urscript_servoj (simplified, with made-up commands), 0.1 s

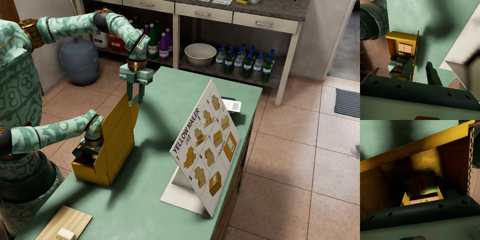R joints 87 6 -102 72 111 -89 2, 499 2 19, 0 0 -100, -100 -4 0, 79. L joints 107 32 -93 72 141 -103 -16, 576 170 240, 1 -24 -97, 100 3 0, 33. Torso joints 343. Base. Camera 1102 -639 950, -30 70 -65, 92 40 1
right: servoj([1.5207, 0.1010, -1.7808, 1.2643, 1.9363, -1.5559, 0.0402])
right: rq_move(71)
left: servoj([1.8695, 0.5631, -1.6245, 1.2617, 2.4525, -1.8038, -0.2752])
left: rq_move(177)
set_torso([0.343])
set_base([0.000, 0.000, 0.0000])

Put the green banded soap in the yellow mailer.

right: servoj([1.5179, 0.1024, -1.7812, 1.2629, 1.9338, -1.5539, 0.0373])
right: rq_move(48)
